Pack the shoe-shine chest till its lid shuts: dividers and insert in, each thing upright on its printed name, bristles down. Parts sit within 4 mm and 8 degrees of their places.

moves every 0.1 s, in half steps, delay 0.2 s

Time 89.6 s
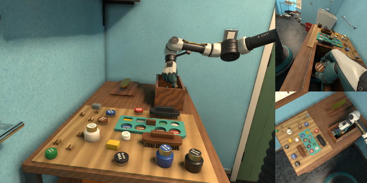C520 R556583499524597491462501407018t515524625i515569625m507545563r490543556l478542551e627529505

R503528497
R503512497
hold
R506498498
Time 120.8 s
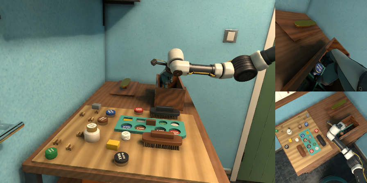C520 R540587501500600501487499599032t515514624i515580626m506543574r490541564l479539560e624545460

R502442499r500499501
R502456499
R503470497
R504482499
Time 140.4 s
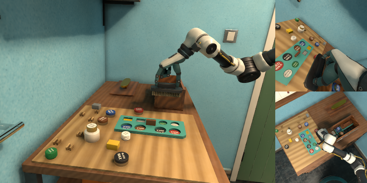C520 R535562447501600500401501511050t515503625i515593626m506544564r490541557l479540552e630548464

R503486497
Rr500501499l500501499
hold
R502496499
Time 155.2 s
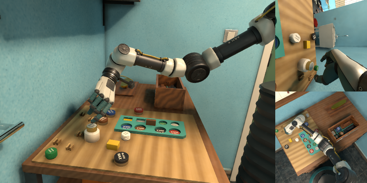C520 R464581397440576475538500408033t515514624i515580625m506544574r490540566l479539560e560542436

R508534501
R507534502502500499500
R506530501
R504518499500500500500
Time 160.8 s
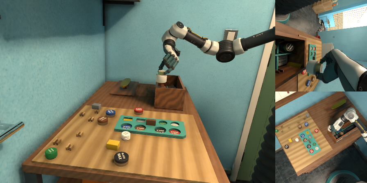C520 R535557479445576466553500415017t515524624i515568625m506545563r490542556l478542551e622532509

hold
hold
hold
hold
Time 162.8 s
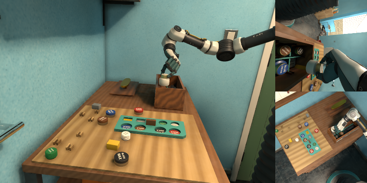C520 R539563485449577461561500420017t515524624i515568625m506545563r490542556l478542551e625531513

R503522497
R504538499
R504548499
R503548497
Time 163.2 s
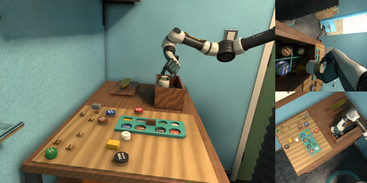C520 R539567485449577461561500420017t515524624i515568625m506545563r490542556l478542551e625531512

R503544497
R503540497
R503540500
R503540497
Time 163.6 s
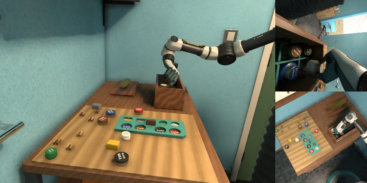C520 R539578485449577461561499421017t515524624i515568625m506545563r490542556l478542551e625535509

R503540497
R503536497
R504528499
R504512499
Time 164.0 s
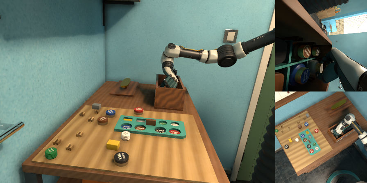C520 R539588485449577460561499421017t515524624i515568625m506545563r490542556l478542551e623537505

R504500499
hold
hold
R503494500
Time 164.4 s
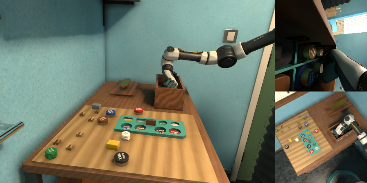C520 R539591485449576461561499421017t514524624i515568625m506545563r490542556l478542551e622538503

R504494502
hold
R504496499t502513497r500501499
hold
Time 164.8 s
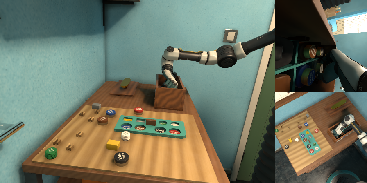C520 R539591485449577461561499420017t514524624i515569625m506545563r490542556l478542551e622538503

R504496499
hold
hold
Rt501506499i501494499
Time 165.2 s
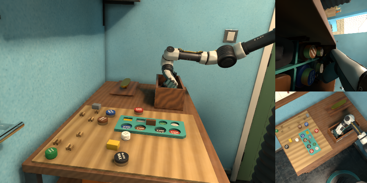C520 R539591485449577461561500420017t515524624i515568625m506545563r490543556l478542551e622538503

Rt501500500i500499500
Rt500498500i500502500
Rt500497500i500503500
hold
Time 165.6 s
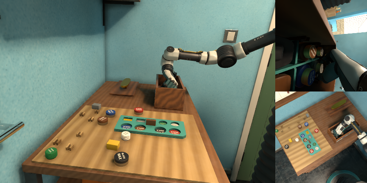C520 R539591485449577461561499420019t515523624i515570625m506545563r490543556l478542551e622538503

Rt500498500
hold
Rt500498500
R503486497
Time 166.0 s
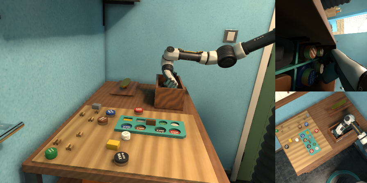C520 R540591485449577461561499420022t515522624i515572625m506545563r490543556l478542551e622538503

R503466497t500497500
R504442499
R504426499
R503422495502502499500i500501500m500499505r500499502l500499503
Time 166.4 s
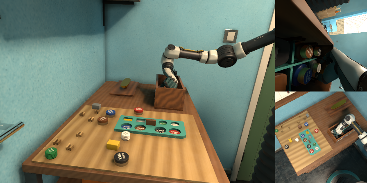C520 R539587485449577461561500420023t515520624i515572625m506545563r490543556l478542551e623538505

R503424487503506495500t500500501i500502500m500500506r500498506
R501438479507514487500m500500506r500498504l501497504
R500458469510522481500t500501500m500500506r500497504l501499504
R498474463512524480500m500499505r500498503l501499504
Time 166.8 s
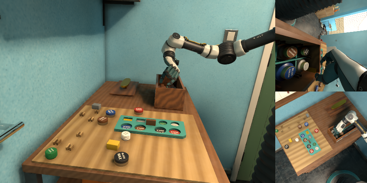C520 R540571484450579465558500418025t515519624i515573625m506544568r490541560l478540554e625534511

R498478463512526477500r500499503
R498478466511524478500m500500502r500500502l500500502
R498480468509522480500r500500502
R500484474507518484500l500500501
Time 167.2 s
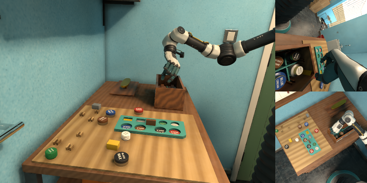C520 R539566477459589481541499409024t515520624i515574625m506543573r490539564l479539558e624536508

R502488483504512489500r500501501
R502492490502506493500r500501501
hold
hold
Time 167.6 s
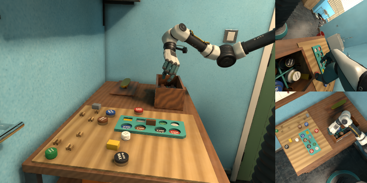C520 R539564473467594489531499405024t515520624i515574625m506543574r490540565l479539559e621537502

hold
hold
B500499501
B505496508
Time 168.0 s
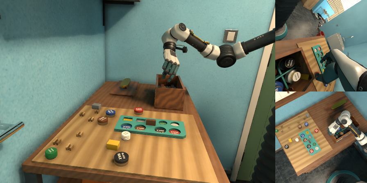C520 R539564473468594489530499405024t515520624i515574625m506543574r490540566l479539559e620537501

B513489523
B521482539
B529476552
B535471560
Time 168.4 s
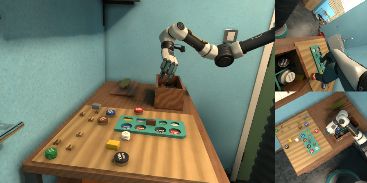C520 R534563467468594488535500406024t515520624i515574625m506543574r490540566l479539559e615537499

B538468567
B539468569
B537470565
B533473559
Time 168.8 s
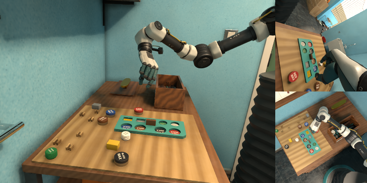C520 R507565441471594482552499415024t515520624i515574625m506543574r490540566l479539559e584537488

B526479548
B518485533
B509492517
hold
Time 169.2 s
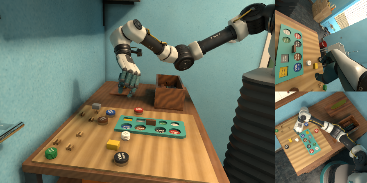C520 R490565413475594478565499424024t515520624i515574625m506543574r490540566l479539559e557537473

R508492504498502501500
hold
hold
hold
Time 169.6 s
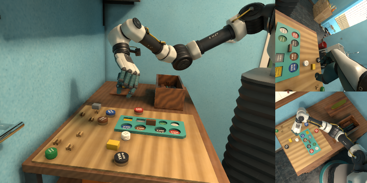C520 R490564411474594477566500425024t515520624i515574625m506543574r490540566l479539559e552537471

hold
hold
hold
hold
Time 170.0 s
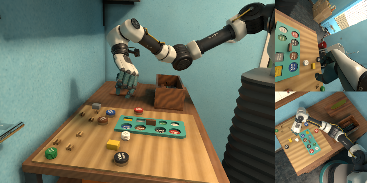C520 R489564411475594477566499425024t515520624i515574625m506543574r490540566l479539559e552537470

R504498499t500498500i500501500
R503504495503504497500t500495500i500504500
R506512488506510492500i500504500
R509520480508516488500
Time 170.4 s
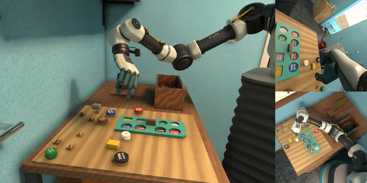C520 R489565411475594477566499425025t515519624i515575625m506544574r490540566l479539559e552537470

R510530474511520486500
R508534472515522483500
R509536470513522481500
R509536470512524480500
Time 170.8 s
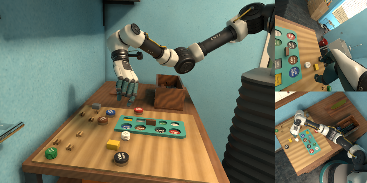C520 R491571406482598487555499417031t515515624i515578625m506544574r490540566l479539559e553540463

R508536472510524481500
R508540478509518485500
R507544484506514488500
R507538489
